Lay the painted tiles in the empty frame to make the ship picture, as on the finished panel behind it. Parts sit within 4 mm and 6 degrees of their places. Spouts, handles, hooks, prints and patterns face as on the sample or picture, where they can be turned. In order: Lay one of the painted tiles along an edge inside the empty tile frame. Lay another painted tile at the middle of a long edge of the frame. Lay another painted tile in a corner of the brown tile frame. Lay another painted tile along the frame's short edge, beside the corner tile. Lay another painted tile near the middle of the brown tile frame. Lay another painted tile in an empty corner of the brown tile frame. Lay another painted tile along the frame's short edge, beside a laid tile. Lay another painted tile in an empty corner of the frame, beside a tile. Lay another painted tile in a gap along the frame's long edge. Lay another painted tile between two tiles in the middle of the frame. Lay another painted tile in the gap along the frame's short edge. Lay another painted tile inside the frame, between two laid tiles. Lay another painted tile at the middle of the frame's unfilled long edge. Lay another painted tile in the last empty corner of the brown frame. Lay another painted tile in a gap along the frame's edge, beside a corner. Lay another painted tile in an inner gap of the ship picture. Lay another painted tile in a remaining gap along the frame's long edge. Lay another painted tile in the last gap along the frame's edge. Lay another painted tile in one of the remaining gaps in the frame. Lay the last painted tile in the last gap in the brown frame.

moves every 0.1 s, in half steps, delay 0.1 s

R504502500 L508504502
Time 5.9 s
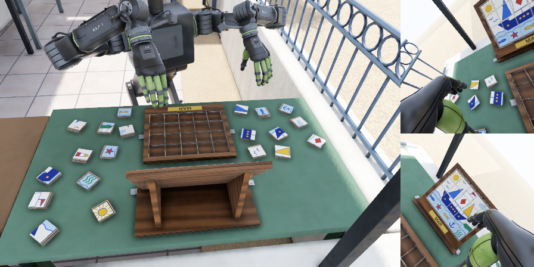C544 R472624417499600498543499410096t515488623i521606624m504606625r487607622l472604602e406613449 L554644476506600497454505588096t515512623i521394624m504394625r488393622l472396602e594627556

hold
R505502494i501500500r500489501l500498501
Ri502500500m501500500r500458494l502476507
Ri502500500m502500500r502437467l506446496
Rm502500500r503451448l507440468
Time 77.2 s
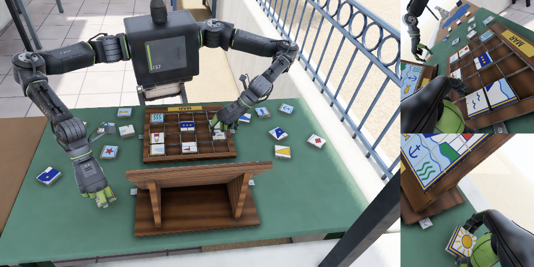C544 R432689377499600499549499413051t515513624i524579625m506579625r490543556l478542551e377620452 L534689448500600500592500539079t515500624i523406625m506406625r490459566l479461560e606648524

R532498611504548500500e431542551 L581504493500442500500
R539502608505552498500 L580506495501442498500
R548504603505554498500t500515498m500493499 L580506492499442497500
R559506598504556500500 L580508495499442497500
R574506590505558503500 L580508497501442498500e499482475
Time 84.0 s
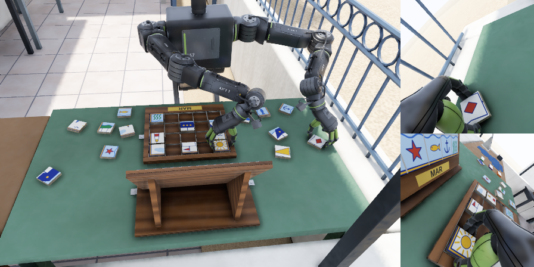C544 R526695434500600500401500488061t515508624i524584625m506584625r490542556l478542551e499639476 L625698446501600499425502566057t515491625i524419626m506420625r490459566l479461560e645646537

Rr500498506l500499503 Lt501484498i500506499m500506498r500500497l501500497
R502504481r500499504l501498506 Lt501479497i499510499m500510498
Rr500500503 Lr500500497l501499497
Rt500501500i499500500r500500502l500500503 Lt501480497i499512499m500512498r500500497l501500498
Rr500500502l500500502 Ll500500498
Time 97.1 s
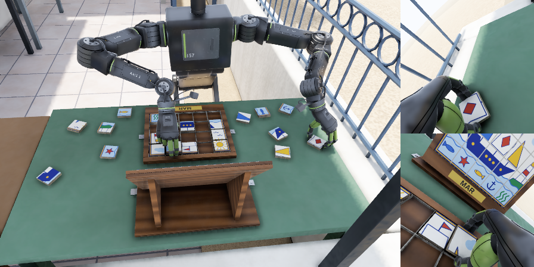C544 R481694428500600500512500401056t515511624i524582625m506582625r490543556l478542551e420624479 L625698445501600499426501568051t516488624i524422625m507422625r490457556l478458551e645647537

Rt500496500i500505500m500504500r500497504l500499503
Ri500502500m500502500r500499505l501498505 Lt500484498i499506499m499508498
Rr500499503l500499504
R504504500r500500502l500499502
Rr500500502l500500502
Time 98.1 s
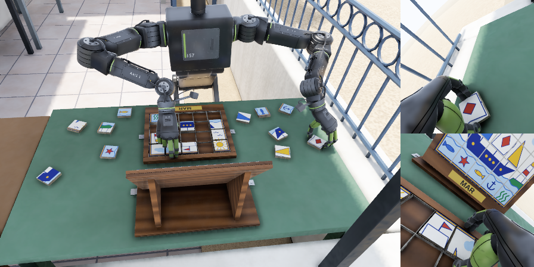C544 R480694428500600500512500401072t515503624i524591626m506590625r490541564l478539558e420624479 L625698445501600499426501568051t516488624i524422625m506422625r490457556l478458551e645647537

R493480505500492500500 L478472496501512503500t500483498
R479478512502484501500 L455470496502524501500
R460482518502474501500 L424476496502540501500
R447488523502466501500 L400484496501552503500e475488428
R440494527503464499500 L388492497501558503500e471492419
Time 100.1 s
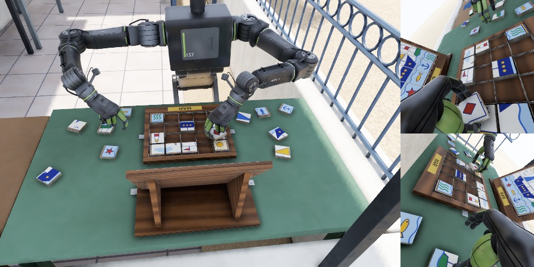C544 R415691454501600500598499480078t515500624i524594626m506594625r490541566l479539559e383638528 L513689444500600500591500542051t515488624i524422625m507422625r490457556l478458551e612651493

R488518521506480501500 L408512497501550503500e328492419
R504512515504488502500 L430512497499540502500
R516504512505494503500 L456506499499526502500
L479510501499514502500
L494506499
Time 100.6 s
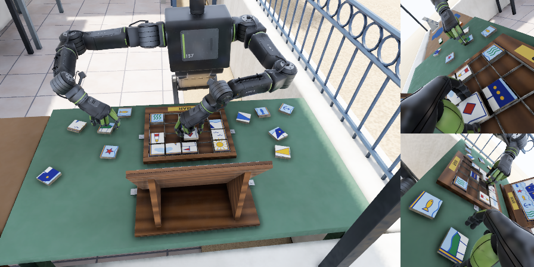C544 R410694456500600500599500490078t515500624i524594626m506594625r490541566l479539559e383639529 L495691444500600500599500511051t515488624i524422625m507422625r490457556l478458551e595653485

hold
hold
hold
R523506518 L504508500
R521512521 L504512500502498501500
R520518523 L505516503
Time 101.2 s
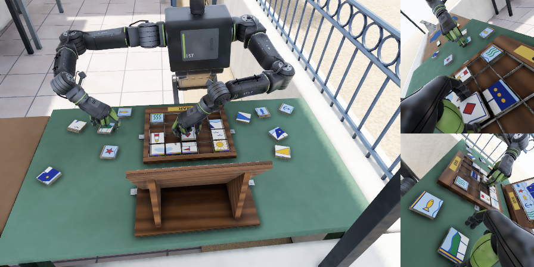C544 R410695456500600500599500490078t515500624i524594626m506594625r490541566l479539559e383639529 L494692444500600500599500510051t515488624i524422625m507422625r490457556l478458551e595653485

R522522519507500499500 L504518502500498500500
R523518516 L504516500
R522512513 L504512500
hold
hold
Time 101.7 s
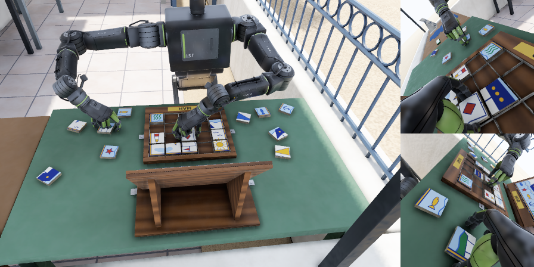C544 R410699458500600500599500490078t515500624i524594626m506594625r490541566l479539559e382640530 L494695444500600500599500511051t515488624i524422625m507422625r490457556l478458551e595655485

hold
Rt500512500i500489500m500488500 Lt501492500i500503500m500504499
Lt499500500i500501500m500501500
Rt500511500i500490500m500488500 Lt500502500i500498500m500498500
Rt500501500i500501500m500499500 Lt500504500i500496500m500496500
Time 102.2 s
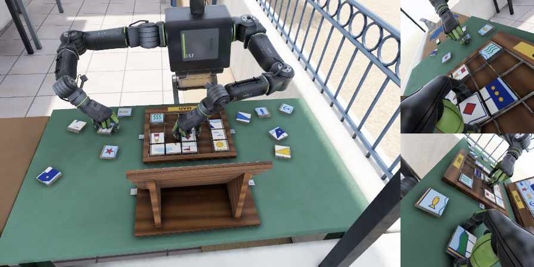C544 R410699458500600500599500490056t515511624i524583626m506582625r490541566l479539559e382640530 L494695444500600500599500511054t515490624i524421625m507421625r490457556l478458551e595655485

Rt501508500i500497500m500496500r500500499l500500499 Lt500506500i500491500m500491500r500501502l500501501
Rt501515498i499493499m500493498r500500497l500500497 Lt500504500i500493500r500502504l500501504
Rt501520497i499490499m500490498 Lt500501500r500501503l500501503
Rm500490498r500500497l501500497 Lt500499500m500499500r500501506l501501505
Rt501520497i500489499m500488498r500500497 Ll500500503
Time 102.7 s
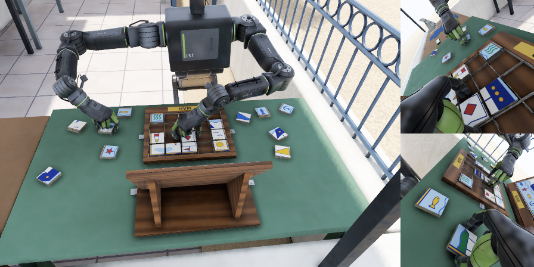C544 R410699458500600500599500490051t515515624i523581625m506581625r490540563l479540556e382640530 L494695444500600500599500511067t515494624i524413625m507413625r490459561l478460555e595655485

Rr500500497l501501498 Lr500501505l500500503
R525498512r500500497l500500498 Lr500500502
Ri499490499r500500497l500500498 Lr500500502l501500501
Ll501500501
R523492511t500518497i499492499m499490498r500501498l500501498 L505498503t500506500i500493501m500493500
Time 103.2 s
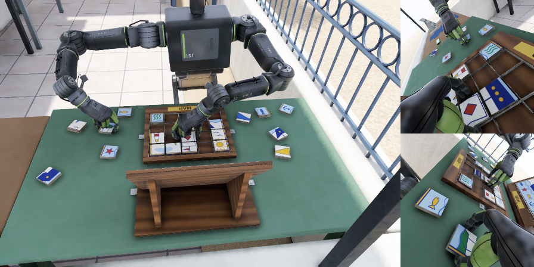C544 R410699458500600500599500490051t515514625i524580625m507580625r491540559l479540553e382640530 L494695444500600500599500511066t515494624i524413625m507413625r490460566l478460558e595655485

R523478511 L505490503l500501501
R532466511t500517497r499501498 L517482506502502501500t500505500i500495500
R547458509506496501500t501517497m500490498r499501499l500501499 L536478518502506501500
R564460505504494500500 L562480532499510502500
R583470503504492500500 L587486545501516503500e495482496
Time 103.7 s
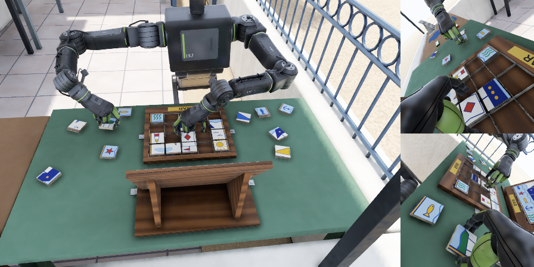C544 R416691457500600499600500492051t515514624i524580625m506580625r490542557l478542551e383639529 L500689449500600499600500507079t515500624i524406625m507406625r490460566l478461559e602653488

R597480503506490501500t501518497r500502499 L604494555502520501500e510484503
R602490501506490501500 L610498558502520501500e512484503
R599498497504492500500e510488471 L613504560502520501500e476484481
R596504495504494500500 L613508560504522502500e514494509
R596504495504492502500 L613512560503520504500
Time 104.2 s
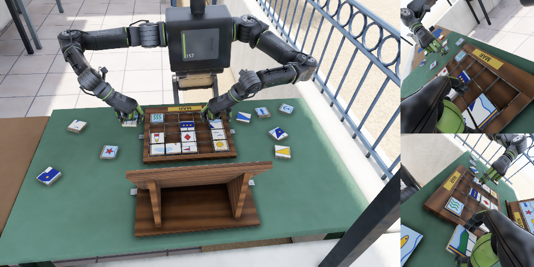C544 R440688457500600500600500504051t515514624i524580625m506580625r490543556l478542551e387632515 L528688465500600499599500489079t515500624i524406625m507406625r490460566l478461559e625654504

R595510497504492502500 L612520559502520501500
R588514498502492501500 L603524553502520501500
R574514498500492500500 L587524545504516502500
R552512499500496500500 L563520531504512502500
R534510499502498501500 L540518517502508501500
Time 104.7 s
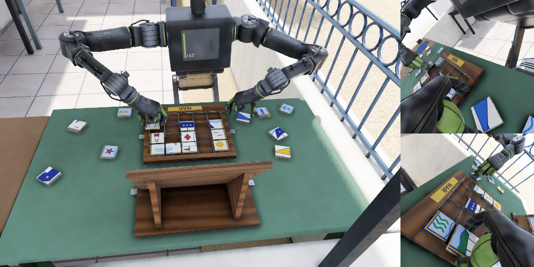C544 R460691456500600500599500512051t515514624i524580625m506580625r490543556l478542551e395628502 L552692478499600500597500474079t515500624i524406625m507406625r490460566l478461559e639654523

R519506498 L521514508
hold
L507506499502502501500
R506500501
hold
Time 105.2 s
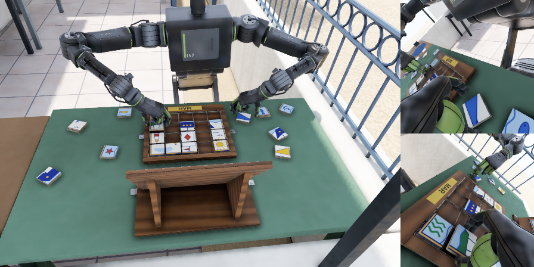C544 R462692456500600501599500513051t515514624i524580625m506580625r490543556l478542551e396628500 L554693479500600500596500472079t515500624i524406625m507406625r490460566l478461559e639655525

R506502501 L501508498
R505506503 L495514497
R505512503 L493522496e453500419
R506514501 L496526498e456502425
R506512501 L501526498
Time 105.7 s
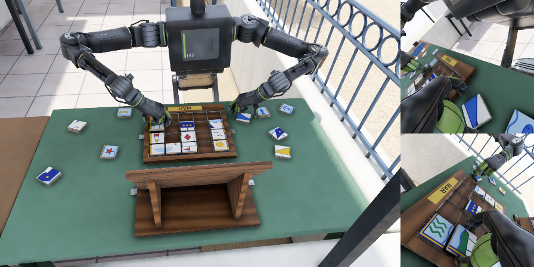C544 R462693457500600500599500513051t515514624i524580625m506580625r490543556l478542551e396628500 L553696479500600500596500472079t515500624i524406625m507406625r490460566l478461559e639655524

R506510501 L503522499
L504514497
hold
R507502499
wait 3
L504506500
R504500502 L507508499
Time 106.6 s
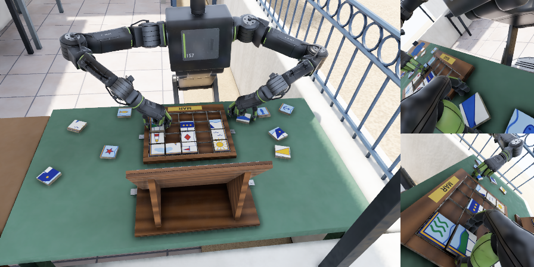C544 R462695457500600500599500513051t515514624i524580625m506580625r490543556l478542551e396629500 L552698479499600500596500472079t515500624i524406625m507406625r490460566l478461559e639656524

L509508500
L507506499
hold
hold
Rt501509499i500496500m500495499 Lt500489500i500512500m500512500
Rt501500500i500499500m500499500 L505504498
